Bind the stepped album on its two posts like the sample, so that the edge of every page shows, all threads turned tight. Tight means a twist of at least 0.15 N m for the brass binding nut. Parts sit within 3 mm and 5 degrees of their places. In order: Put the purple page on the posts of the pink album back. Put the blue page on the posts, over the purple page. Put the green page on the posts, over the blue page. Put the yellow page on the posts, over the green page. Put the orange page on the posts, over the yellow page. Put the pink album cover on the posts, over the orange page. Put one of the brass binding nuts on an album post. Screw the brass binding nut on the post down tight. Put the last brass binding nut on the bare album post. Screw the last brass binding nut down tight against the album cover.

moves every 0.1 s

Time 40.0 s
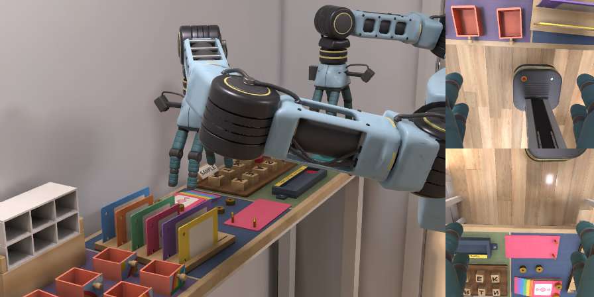C517 R560604631500600500452500412112t519434631i519566631m481566631r481434631e632561654 L491603549500600500548500588112t519566631i519434631m481434631r481566631e506561475

R501499499 L501500499
B503498500
B512493499
B524485498
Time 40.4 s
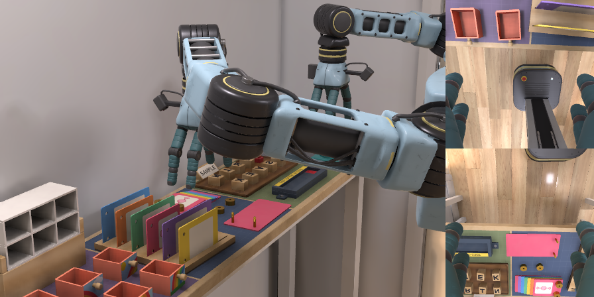C517 R559603633500600500452500412112t519434631i519566631m481566631r481434631e631561655 L490603551500600501548500588112t519566631i519434631m481434631r481566631e505561477

B535478497
B543473496
B548470496
B551468496
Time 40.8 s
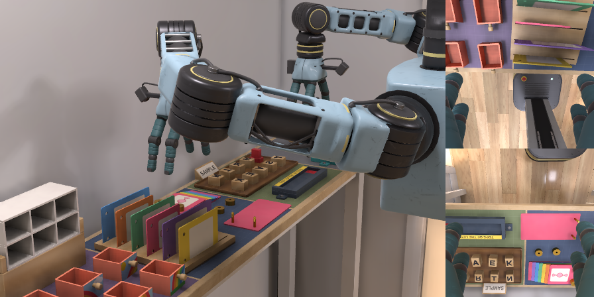C517 R549604651501600500451500413112t519434631i519566631m481566631r481434631e622561673 L480604570500600500549500587112t519566631i519434631m481434631r481566631e495561496

R502499498 L502498498 B551468496
B547471496
B540475497
B532480497
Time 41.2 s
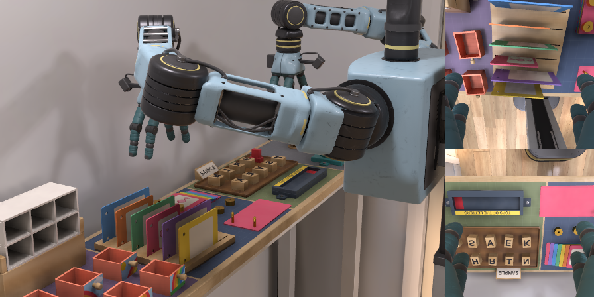C517 R539605673501600499450500413112t519434631i519566631m481566631r481434631e612561693 L469604593500600500550500587112t519566631i519434631m481434631r481566631e483561517

B521486498
B509494499
hold
hold
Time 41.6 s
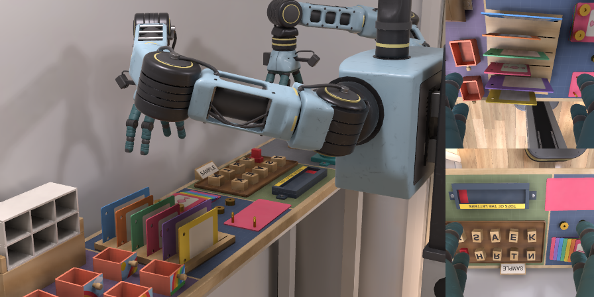C517 R537604678500600500450500413112t519434631i519566631m481566631r481434631e610561699 L466603598500600500550500587112t519566631i519434631m481434631r481566631e480561523

hold
hold
hold
hold
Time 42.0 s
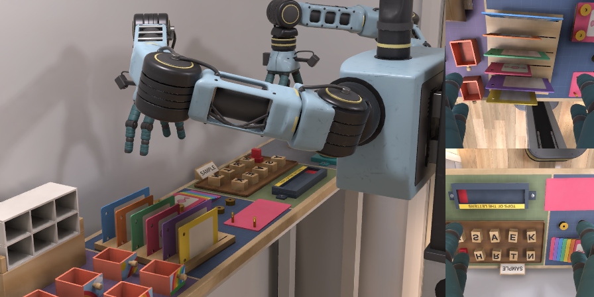C517 R537604678501600500450500413112t519434631i519566631m481566631r481434631e610561699 L466603598500600500550500587112t519566631i519434631m481434631r481566631e480561523

hold
hold
hold
hold
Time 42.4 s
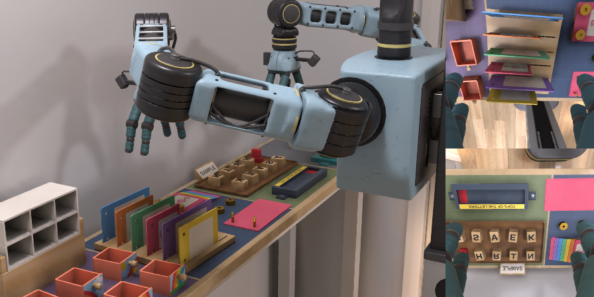C517 R537604678500600500450500413112t519434631i519566631m481566631r481434631e610561699 L466603598500600500550500587112t519566631i519434631m481434631r481566631e480561523

hold
hold
hold
R498500499502499501500
R492501500504497503500
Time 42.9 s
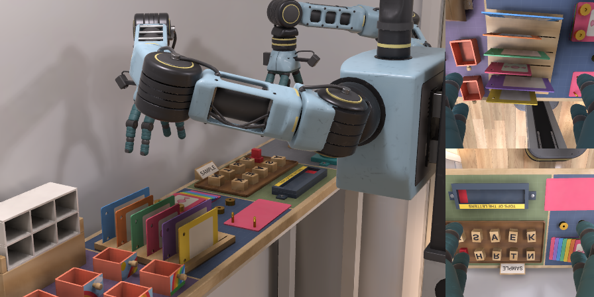C517 R537604678500600500450500413112t519434631i519566631m481566631r481434631e609561699 L466603598500600500550500587112t519566631i519434631m481434631r481566631e480561523

R483503500508495506500
R474504499512492510500
R465503497515489513500e480500500
R455501493518485517500e475502500
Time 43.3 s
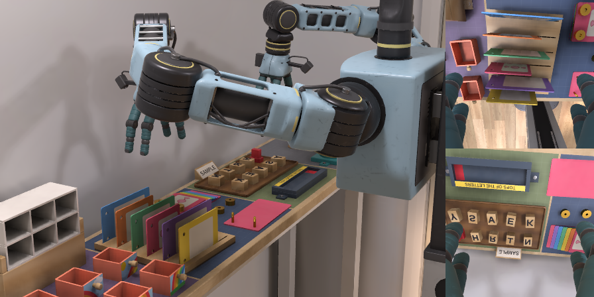C517 R530605679493599510456505411112t519434631i519566631m481566631r481434631e605560699 L466603598500600500550500587112t519566631i519434631m481434631r481566631e480561523

R446498486520480521500e470503499
R437494475521475525500e465504497
R431488461522470529500e461506495
R428480443521465534500e459509493
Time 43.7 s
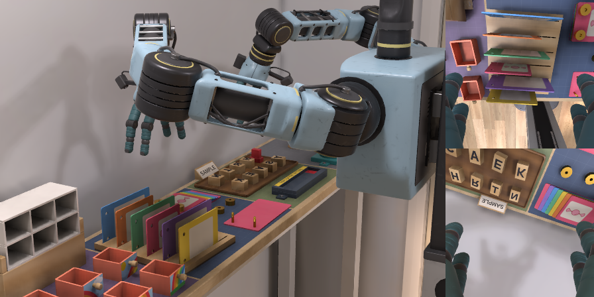C517 R507604673460587528479521405112t519434631i519566631m481566631r481434631e593561698 L466603598500600500550500587112t519566631i519434631m481434631r481566631e480561523

R429471422520459538500e457516492
R436461400517455542500e455520489
R450451380513451546500e455524486
R469441366509447550500e458529484
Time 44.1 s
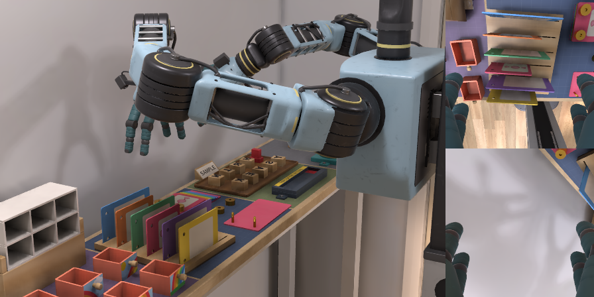C517 R485594648421559517508538408112t519434631i519566631m481566631r481434631e577566694 L466603598500600500550500587112t519566631i519434631m481434631r481566631e480561523

R486442376503447548500e470529487
R492462417497454536500e491526498
R492488466493463522500e511519508
R492510502493468510500e524511514
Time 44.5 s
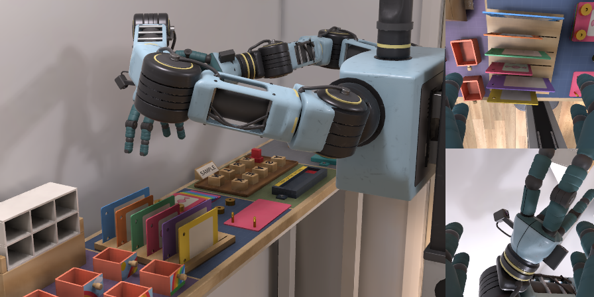C517 R476576609408512463538552423112t519434631i519566631m481566631r481434631e571573692 L466603597500600500550500587112t519566631i519434631m481434631r481566631e480561523

R498524520494470504500e527509514
R508532528496470499500
R519538533498470496500
R531541535501470494500e528505511
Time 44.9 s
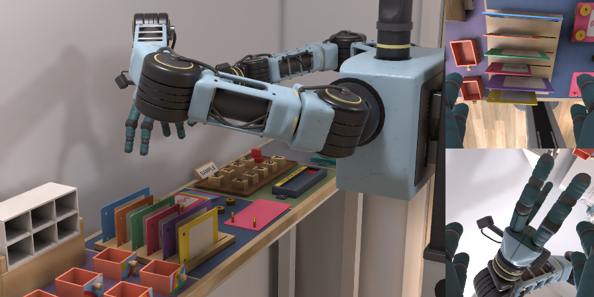C517 R477586616426508433562549438112t519434631i519566631m481566631r481434631e581576696 L466603598500600500550500587112t519566631i519434631m481434631r481566631e480561523

R547530522509466501500e524506509
R559514501520462512500e518506506 Le500499502
R564503486530461523500e511505504
R559503485536464527500e508505502 Le500500502
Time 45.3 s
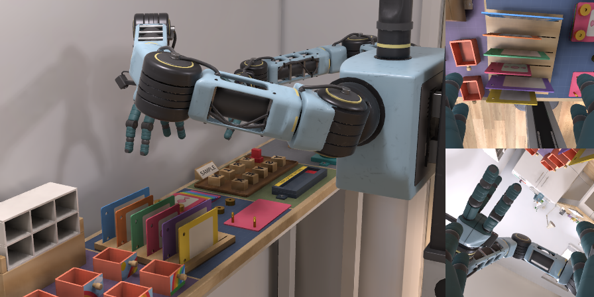C517 R496593618458517411574563477112t519434631i519566631m481566631r481434631e588578699 L466603598500600500550500587112t519566631i519434631m481434631r481566631e480561523

R549508494539470527500e506505502 Le500499502
R537514505539476524500e505505501 Le500498500
R526516516537482521500e504504500
R517515522534486518500e504503501 Le500500501
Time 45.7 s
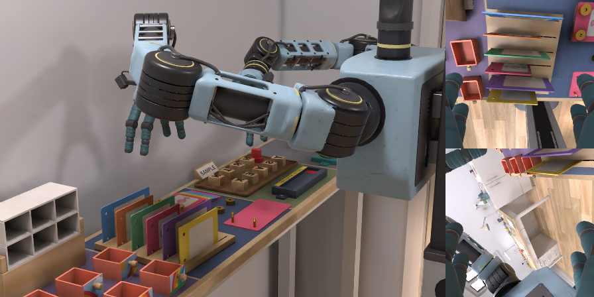C517 R510597618476548415551580531112t519434631i519566631m481566631r481434631e591579700 L466603598500600500550500587112t519566631i519434631m481434631r481566631e480560523

R511513524531491515500e504503501 Le500500500
R506509524526494512500e502502500
R503506521521497510500e502502500
R501504517516498507500e501501500
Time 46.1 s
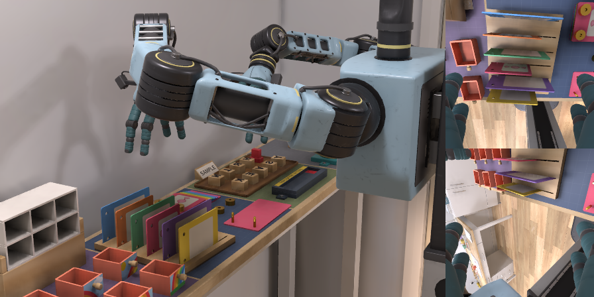C517 R513602627474569433535572560112t519434631i519566631m481566631r481434631e593580700 L466603598500600500550500587112t519566631i519434631m481434631r481566631e480560523

R500502511511499505500e500502500
R500501506e500499500
R501500502e500500500
hold
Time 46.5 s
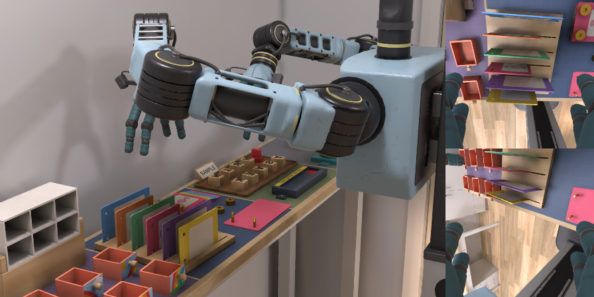C517 R513603630472574439531567567112t519434631i519566631m481566631r481434631e593580700 L466603598500600500550500587112t519566631i519434631m481434631r481566631e480560523

hold
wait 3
R501499498
hold
hold
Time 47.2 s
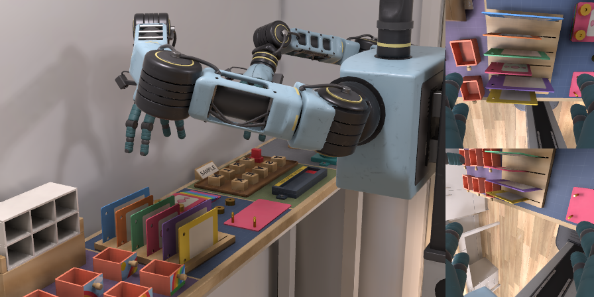C517 R513602630472574439531567567112t519434631i519566631m481566631r481434631e593580700 L466603598500600500550500587112t519566631i519434631m481434631r481566631e480560523

hold
R501501498t500503500i500497500m500497500r500503500 L505504498500495500500t500497500i500504500m500504500r500496500
R500502497t500505500i500495500m500495500r500505500 L509509496500489500500t500488500i500512500m500512500r500488500
R500504496t500505500 L515516493500482500500t500488500i500512500m500512500r500488500
R499505495t500501500i500499500m500499500r500501500 L518520492500477500500t500489500i500511500m500511500r500489500
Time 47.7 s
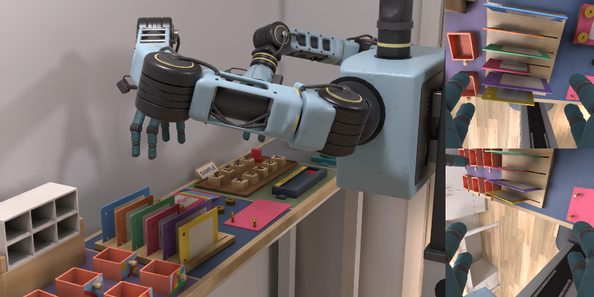C517 R513603629472574439531567567107t519439631i519562631m481562631r481438631e593580700 L468606597500600500540500592097t519556631i519443631m481443631r481557631e480561522

R499506494t500510502i500484503m500484503r500516503 L519522492500474500500t500489500i500511500m500511500r500489500
R499506494t500501500i500499500m500499500r500501500 L518522492500472500500t500489500i500511500m500511500r500489500
R498506494t500510502i500484503m500484503r500516503 L517521493500472500500t500489500i500511500m500511500r500489500
R498506494t500496499i500505498m500505498r500495498 L517520493500472500500t500489500i500511500m500511500r500489500
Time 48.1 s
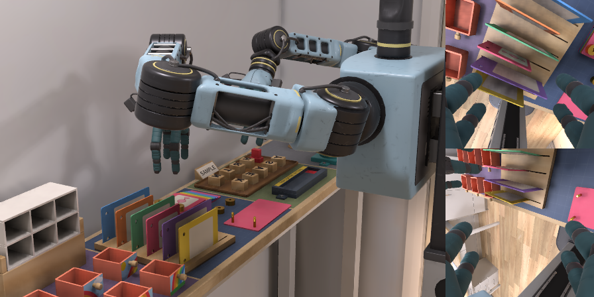C517 R512605627472574439531567567094t519444632i519554633m481554633r481446633e592581700 L474614594499600500509500600071t519543631i519455631m481455631r481545631e480563518

R498506494 L515519493500473500500t500489500i500511500m500511500r500489500
R499506494 L514518494500473499500t500489500i500511500m500511500r500489500
R499506494t500498499 L513517495500472499500t500488500i500512500m500512500r500488500
R499507494 L512517495500472500500t500488500i500512500m500512500r500488500
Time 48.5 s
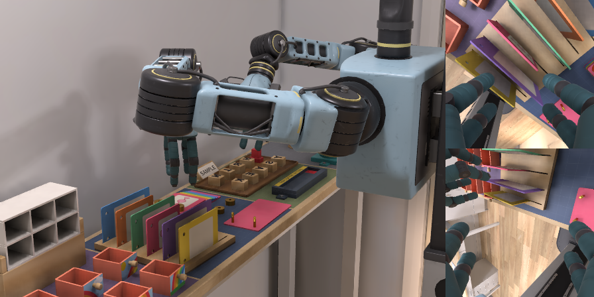C517 R511608625472574439531567567102t519440631i519558631m481558631r481442631e590582699 L479620592500600500476500597045t519529632i519468632m481468632r481532632e480565516

R498507494 L510516496500472500500t500489500i500513500m500513500r500487500
R499506494 L509515496500473500500t500494499i500506499m500506499r500494499
R498506494 L507514497500473500500t500496499i500506499m500506499r500494499
R499506494 L506513497500472500500t500496499i500506498m500506498r500494498
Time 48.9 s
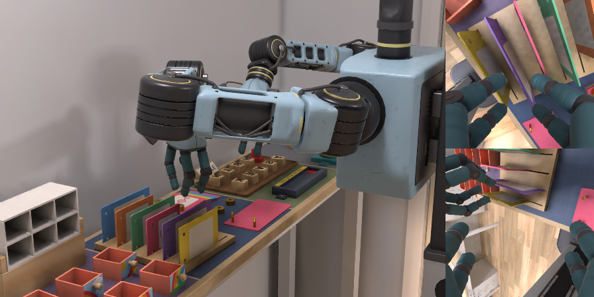C517 R510610624472574439531567567102t519440631i519559631m481559631r481441631e589583699 L482626591500600500446500584024t519519631i519479631m481479631r481521631e480567515

R499506494 L505512497500472500500t500489496i500517494m500517494r500483494
R499506494 L504511498500473500500t500496499i500506498m500506498r500494498
R499505495 L503508499500478500500t500490496i500516494m500516494r500484494
R499504496 L502506499500483500500t500507502i500493503m500493503r500507503
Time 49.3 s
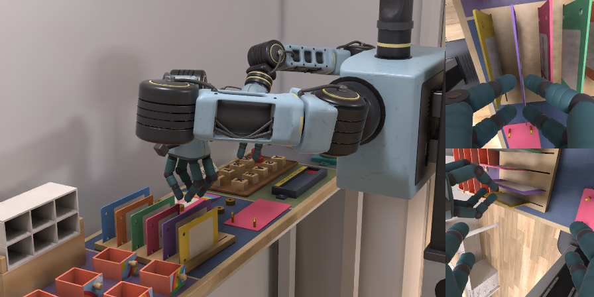C517 R510612622472574439531567567102t519440631i519559631m481559631r481441631e587584698 L483630591500600500424500565007t519512629i519489628m481489628r481511628e480568514

L501503499500490500500t500507503
hold
L501500500
Lt500501500
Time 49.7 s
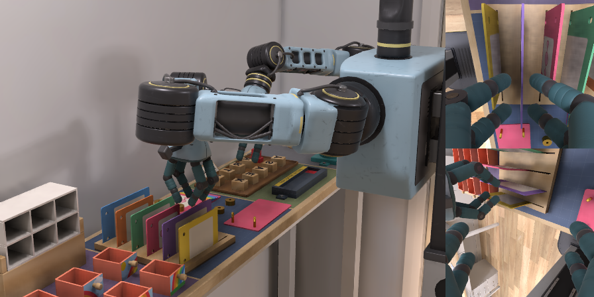C517 R509613621472574439531567567102t519440631i519559631m481559631r481441631e587584698 L483631591500600500417500555019t519518631i519483631m481483631r481517631e480569514

hold
hold
hold
L501499499
L502499499
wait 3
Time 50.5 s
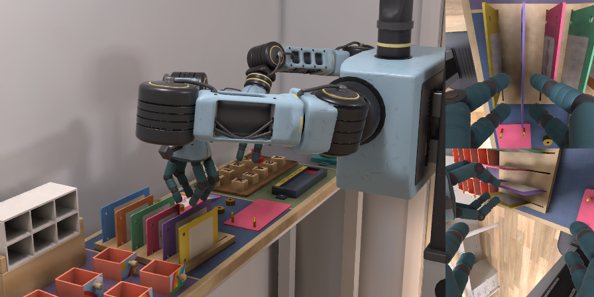C517 R509613621472574439531567567102t519440631i519559631m481559631r481441631e587584698 L484631591500600500417500555019t519518631i519482631m481482631r481518631e480569514

L500508501
L499516502500499500500
L498521502e498506506
L499521501t500496500i500504500m500504500r500496500e499504505
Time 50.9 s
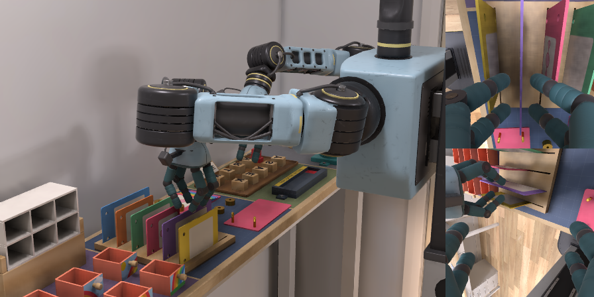C517 R509613621472574439531567567102t519440631i519559631m481559631r481441631e587584698 L483634591500600500417500555020t519518631i519482631m481482631r481518631e479570515

L500517500t500492497i500512496m500512496r500488496e499504503
L501513499t500497500i500503500m500503500r500497500
Lt500490496i500515494m500515494r500485494
Lt500503501i500497501m500497501r500503501
